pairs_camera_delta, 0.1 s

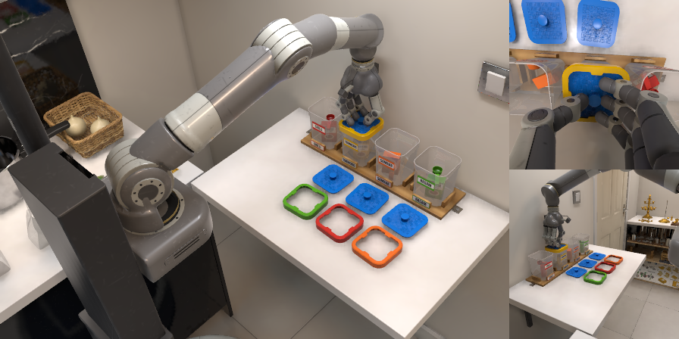R 314 -154 1646, 11 73 67, -69 -43 58, 18, tips 0 -20 176, 30 16 177, 0 20 179, -30 13 176. Camera 1193, -11 -73 -67

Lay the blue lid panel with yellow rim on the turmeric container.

position x=+0 y=+0 z=+0 grip=-14 thumb thumb_x=+0 thumb_y=+2 thumb_z=-1 index index_x=+0 index_y=+0 index_z=+0 middle middle_x=+0 middle_y=-2 middle_z=-1 ring ring_x=+0 ring_y=+0 ring_z=+0
